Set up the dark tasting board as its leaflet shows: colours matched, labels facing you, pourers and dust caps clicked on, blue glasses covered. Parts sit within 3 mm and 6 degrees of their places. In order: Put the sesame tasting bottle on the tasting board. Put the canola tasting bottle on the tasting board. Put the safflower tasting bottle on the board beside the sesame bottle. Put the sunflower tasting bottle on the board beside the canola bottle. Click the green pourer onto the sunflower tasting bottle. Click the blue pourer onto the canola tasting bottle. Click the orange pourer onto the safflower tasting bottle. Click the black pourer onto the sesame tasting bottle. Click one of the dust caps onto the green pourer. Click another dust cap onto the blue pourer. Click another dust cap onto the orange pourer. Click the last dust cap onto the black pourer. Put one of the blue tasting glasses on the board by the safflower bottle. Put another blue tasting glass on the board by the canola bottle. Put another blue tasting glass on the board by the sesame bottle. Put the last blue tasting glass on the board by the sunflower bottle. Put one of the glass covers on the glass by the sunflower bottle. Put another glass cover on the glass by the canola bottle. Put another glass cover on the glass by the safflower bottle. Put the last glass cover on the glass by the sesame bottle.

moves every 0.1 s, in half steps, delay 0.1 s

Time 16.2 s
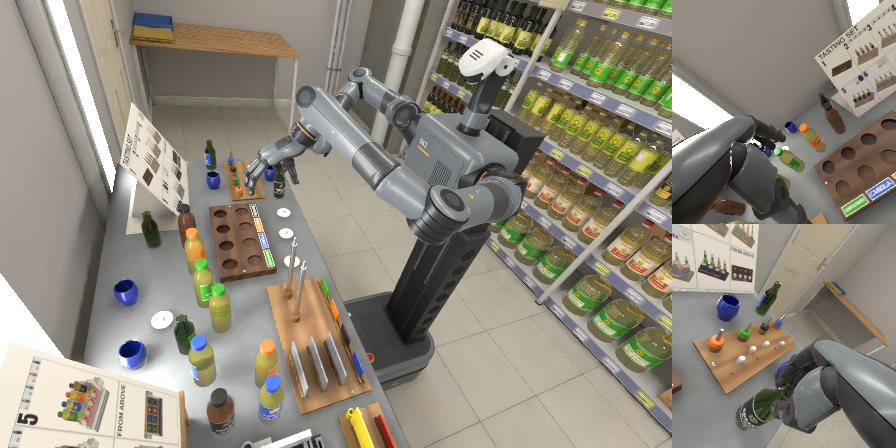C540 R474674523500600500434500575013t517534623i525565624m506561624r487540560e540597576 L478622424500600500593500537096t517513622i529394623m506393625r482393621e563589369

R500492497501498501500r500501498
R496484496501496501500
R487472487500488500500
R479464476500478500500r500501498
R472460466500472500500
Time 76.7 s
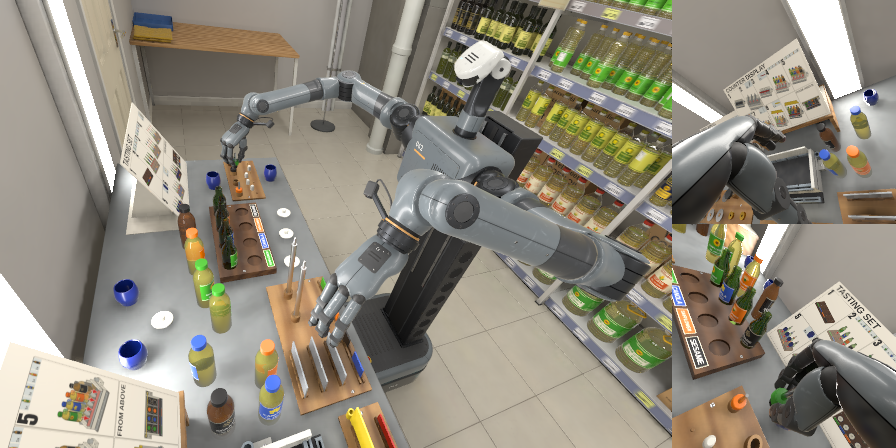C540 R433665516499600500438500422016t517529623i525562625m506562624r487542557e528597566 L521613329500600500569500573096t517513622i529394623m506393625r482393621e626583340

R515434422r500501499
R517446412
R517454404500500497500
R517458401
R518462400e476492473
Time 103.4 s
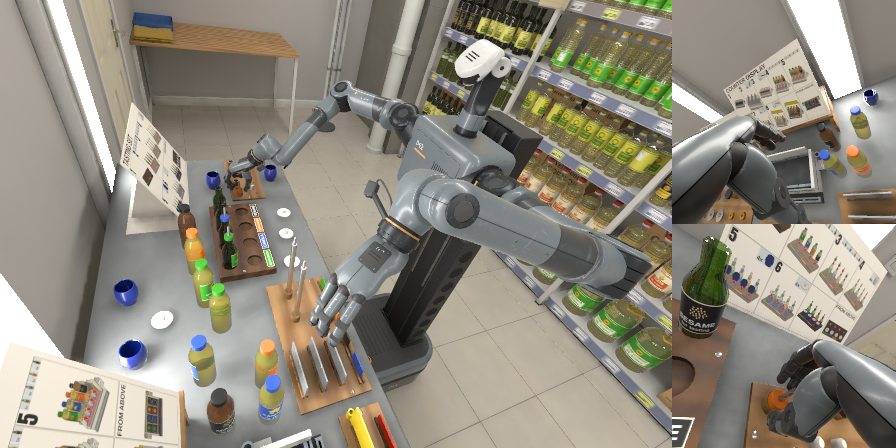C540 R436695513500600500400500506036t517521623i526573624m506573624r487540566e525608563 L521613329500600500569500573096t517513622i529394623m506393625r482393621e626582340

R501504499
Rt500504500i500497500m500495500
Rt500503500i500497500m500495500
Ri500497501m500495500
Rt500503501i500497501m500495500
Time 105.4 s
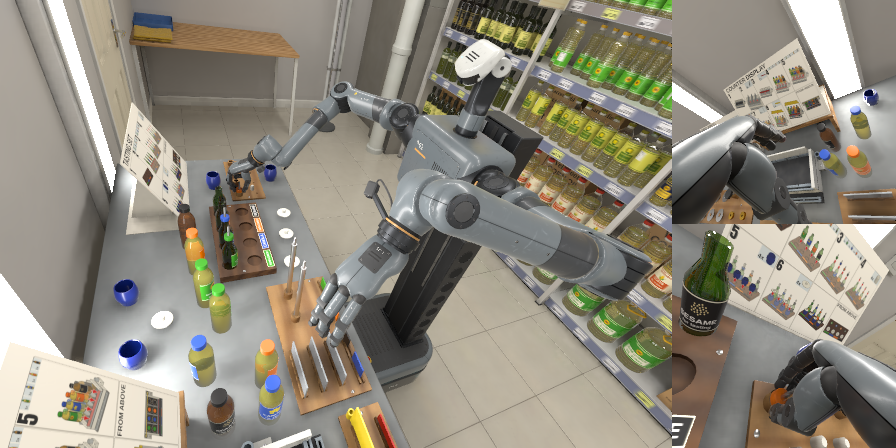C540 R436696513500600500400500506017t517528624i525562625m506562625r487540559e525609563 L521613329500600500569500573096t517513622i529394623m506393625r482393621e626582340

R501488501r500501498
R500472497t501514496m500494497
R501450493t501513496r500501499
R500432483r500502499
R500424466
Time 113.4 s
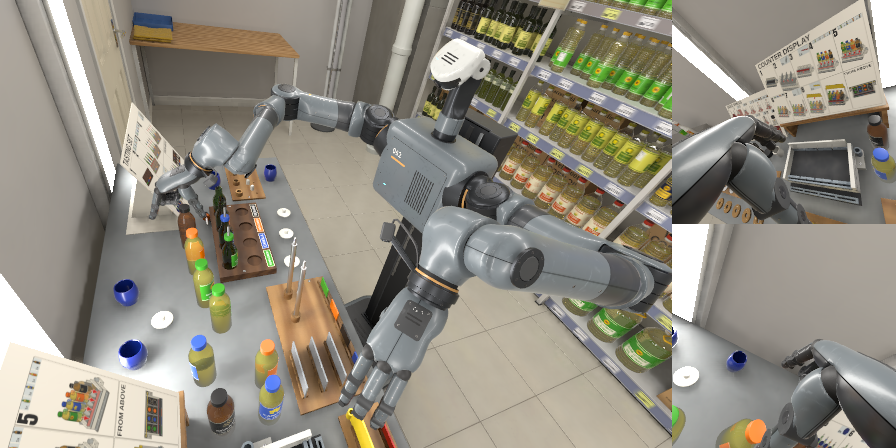C540 R421646409500600500401500485069t517487622i529603625m506544575r487540566e476599501 L531614302500600500553500585096t517513622i529394623m506393625r482393621e632583334

hold
R503498506500500500500
hold
hold
hold
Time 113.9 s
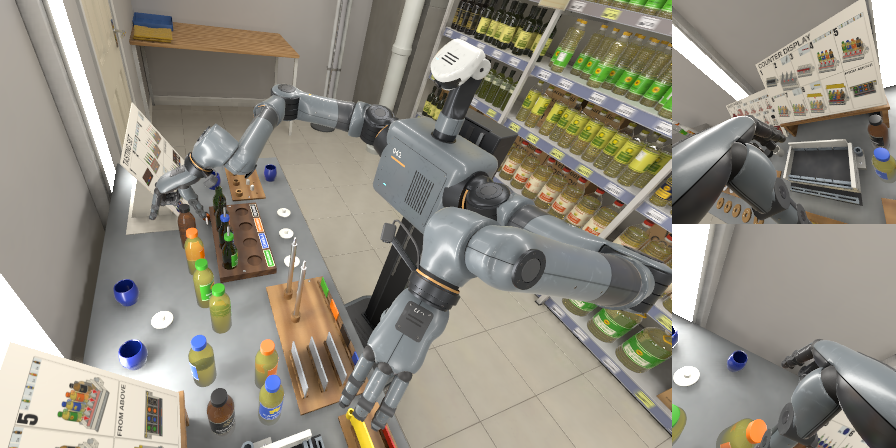C540 R422646410500600500401500485069t517487622i529603625m506544575r487540566e476599501 L531613303500600500553500585096t517513622i529394623m506393625r482393621e632583335

hold
hold
R500498500
hold
hold
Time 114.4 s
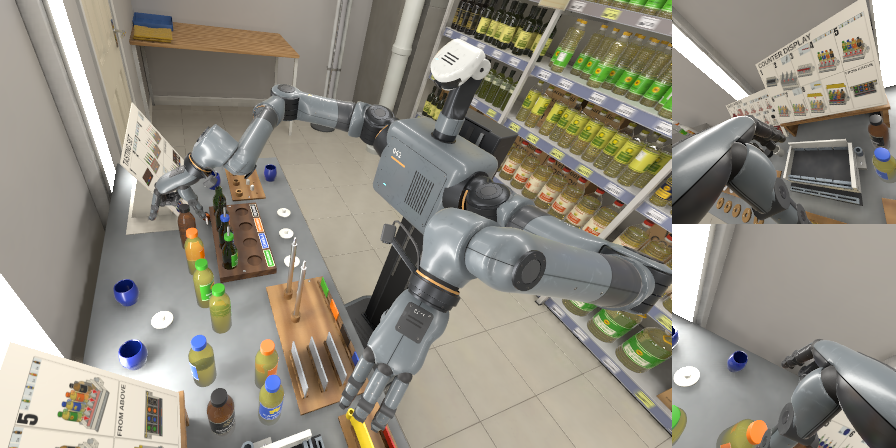C540 R422646409500600500401500485069t517487622i529603625m506544575r487540566e476599501 L532613302500600500553500585096t517513622i529394623m506393625r482393621e632583335

hold
hold
hold
hold
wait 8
R500500508500494500500t500511502i500495501
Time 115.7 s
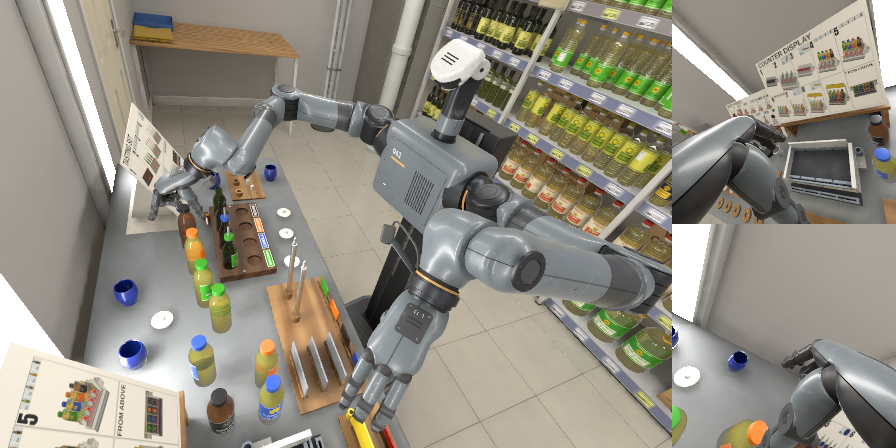C540 R422646409500600500401500485069t517487622i529603625m506544575r487540566e476599501 L531613302500600500553500585096t517513622i529394623m506393625r482393621e632583335

R499500516500488500500i499490501
R497500528500480500500t500509501i499491500
R497502537500472500500t500505500i500500499
R496502544500466500500i500501499
R496502544499464499500i500499500
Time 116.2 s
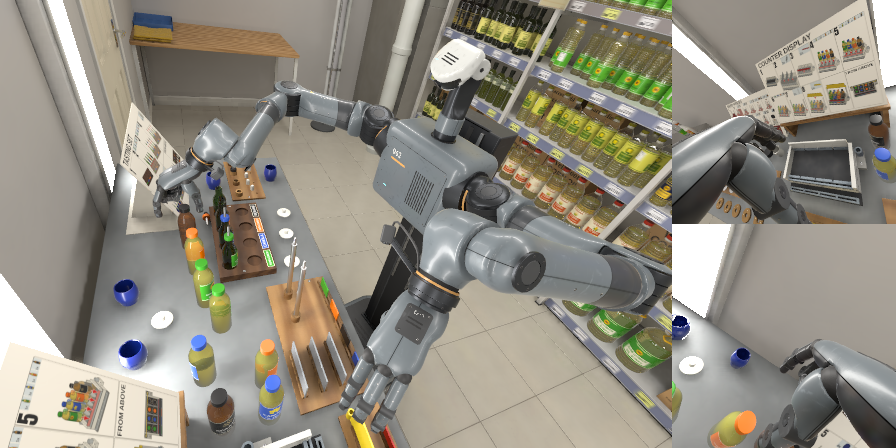C540 R421646416500600501405500468053t517499624i528594625m506544575r487540566e477598508 L531613302500600500553500585096t517513622i529394623m506393625r482393621e632583335

R496502544499464499500t500508501i499491501m500500498r500500499
R496504544500464500500t500501500i500498500m500500501r500500501
R496504544500464500500t500507500i500496500m500500499r500500499
R496504544499464499500t500497499i500503499m500500501r500500501
R495508545499464499500
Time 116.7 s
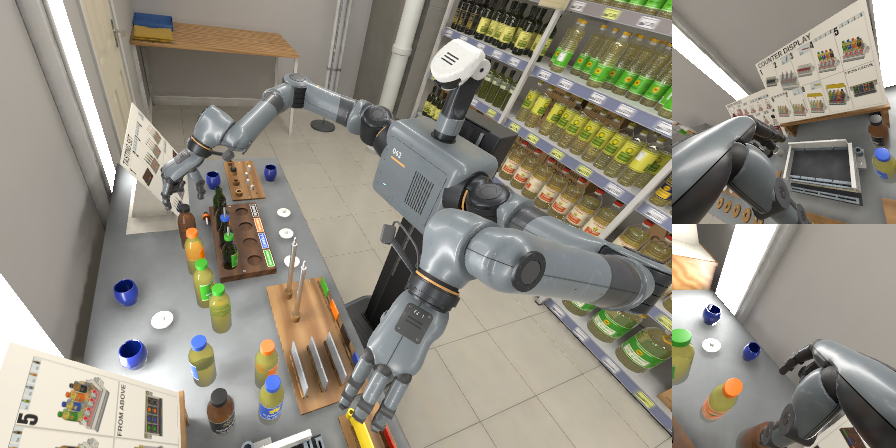C540 R420648429500600500424500435045t517505624i527589626m506544574r487540566e483596524 L531613302500600500553500585096t517513622i529394623m506393625r482393621e632583335

R495506545500464500500t500495500
R496508544501464499500
R496508544501464499500
R495508545500464500500e513492518
R495510545500464500500e510490513
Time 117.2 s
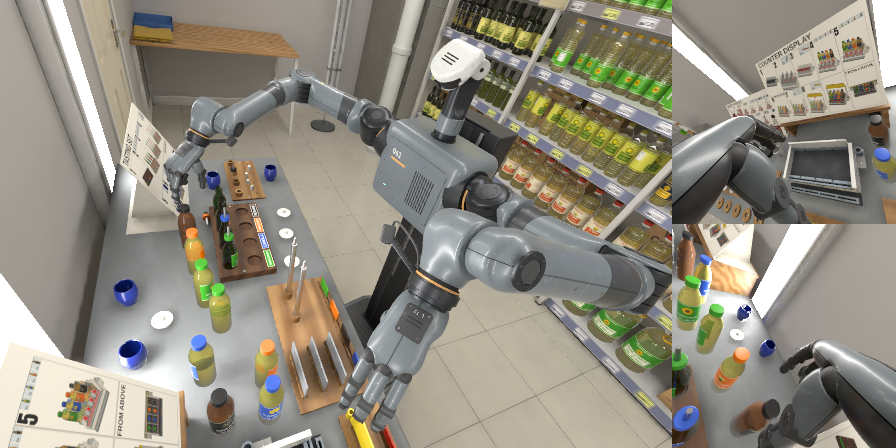C540 R418650441500600500450500413051t517500624i528592625m506544575r487540567e487594531 L531614302500600500553500585096t517513622i529394623m506393625r482393621e632583335

R496510544500464500500
R496512544500464500500
R495514545501464499500
R495516542501464499500
R496522544500464500500
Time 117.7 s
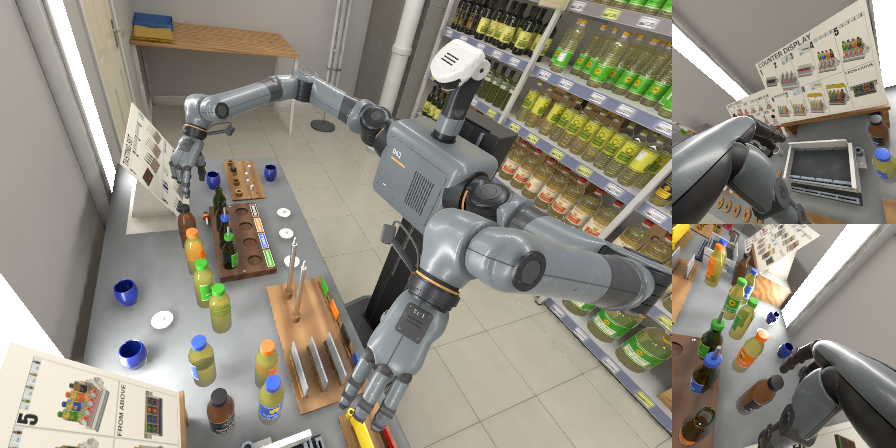C540 R417653453500600500481500402051t517500624i528592625m506544575r487540567e488595532 L531613302500600500553500585096t517513622i529394623m506393625r482393621e632583335

R496530544500464500500
R496548541500464500500
R494568540501466499500
R494586537500470500500
R496596533501474501500
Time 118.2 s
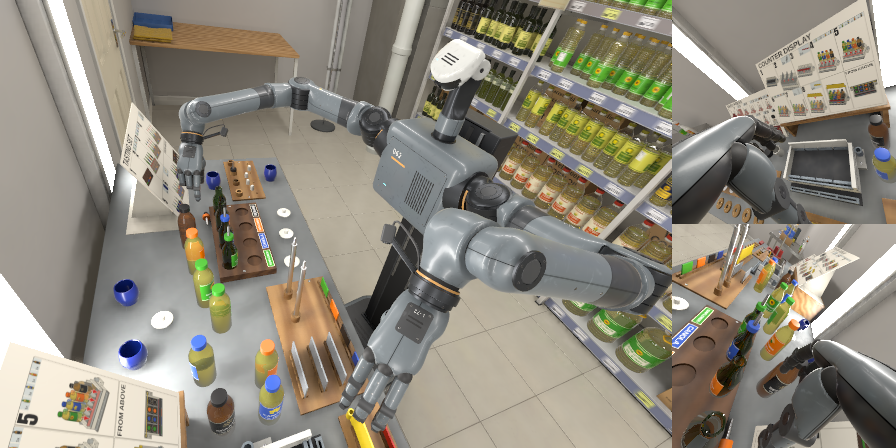C540 R416666463500600500510500401051t517500624i528592625m506544575r487540567e486600530 L532613302500600500553500585096t517513622i529394623m506393625r482393621e632583335

R497596528501476501500e486544472
R497588525500478500500e484542465
R499566518500484500500
R500544511501492501500
R500522506501496501500
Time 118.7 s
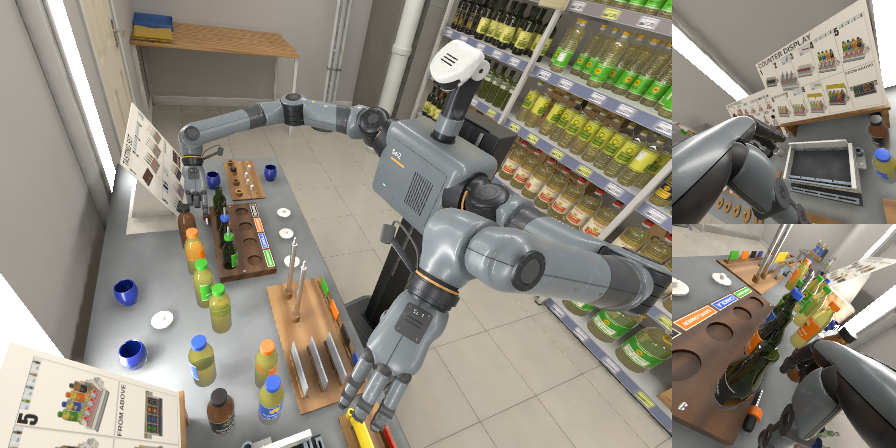C540 R415688469500600500529499404051t517500624i528592625m506544575r487540567e483612522 L531613302500600500553500585096t517513622i529394623m506393625r482393621e632583335

hold
hold
hold
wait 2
R499498501
hold
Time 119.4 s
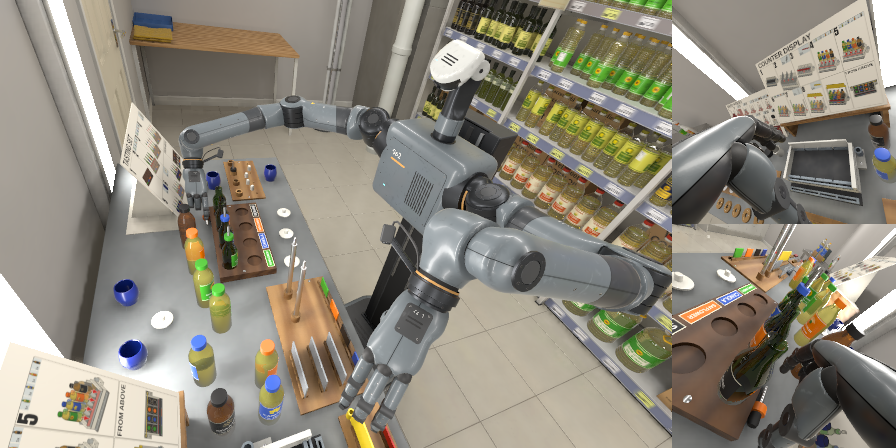C540 R415690470500600500530500405051t517500624i528592625m506544575r487540567e482614521 L531613302500600500553500585096t517513622i529394623m506393625r482393621e632583335

hold
hold
R501506501500504500500
R503514500500510500500
R503522500501510499500
R501528501501506499500
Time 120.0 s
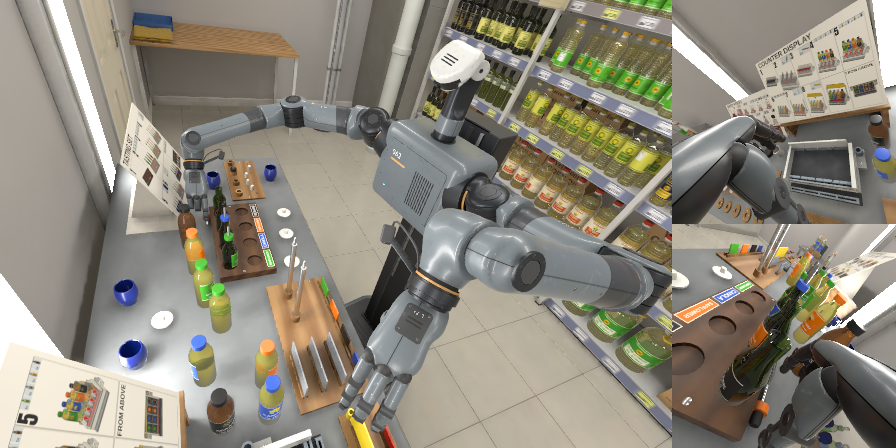C540 R416692470500600500526500403051t517500624i528592625m506544575r487540567e483614522 L531613302500600500553500585096t517513622i529394623m506393625r482393621e632583335

R501530501
R501528499
R500524500
R500518500
R500512500
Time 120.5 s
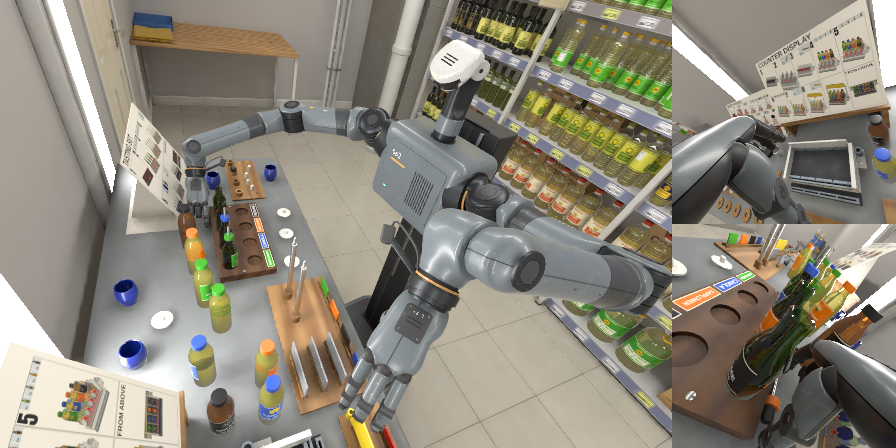C540 R416699470501600501524501403051t517500624i528592625m506544575r487540567e483618520 L531613302500600500553500585096t517513622i529394623m506393625r482393621e632583335

R500506500
R500504500
hold
hold
R500500500
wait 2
R503500500t500504500i500495500
hold
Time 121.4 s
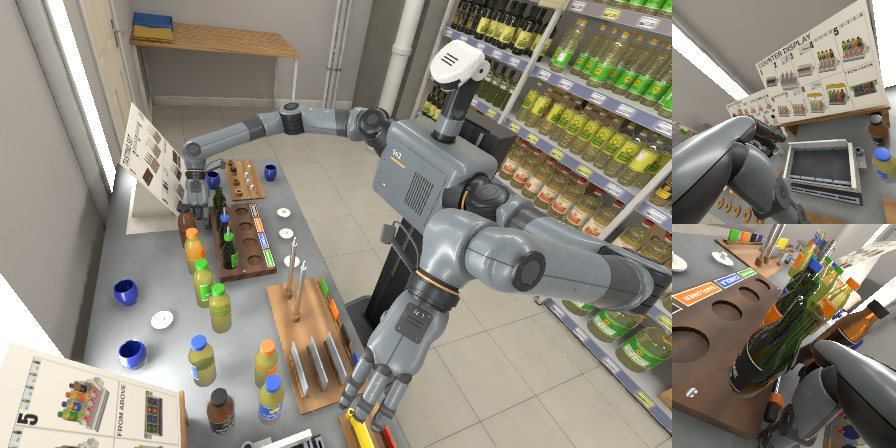C540 R416701470500600501524501403051t517500624i528592625m506544575r487540567e483619519 L531613302500600500553500585096t517513622i529394623m506393625r482393621e632583335

Ri500495500
Rt500504500i500495500
Ri500495500
Rt500503500i500495500
Rt500503500i500495500
